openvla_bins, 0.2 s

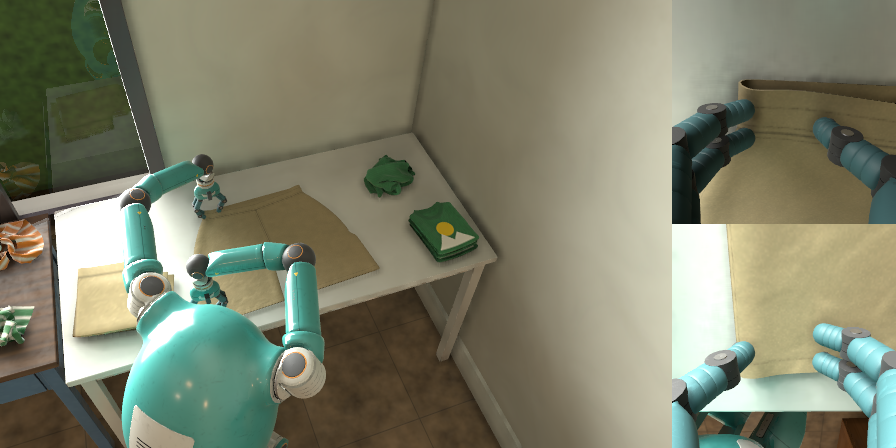R -403 274 1821, -4 65 76, 92 -28 28, 41, tips 0 -30 145, 12 29 147, -12 29 147. L -461 -47 2101, -5 65 76, 92 -27 29, 42, tips 0 30 145, 12 -29 147, -12 -29 147. Base. Camera 1608, 4 -65 -76

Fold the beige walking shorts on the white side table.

128 132 133 128 128 128 84 128 128 128 128 128 128 128 128 128 128 133 133 128 128 128 84 128 128 128 128 128 128 128 128 128 128 128 128
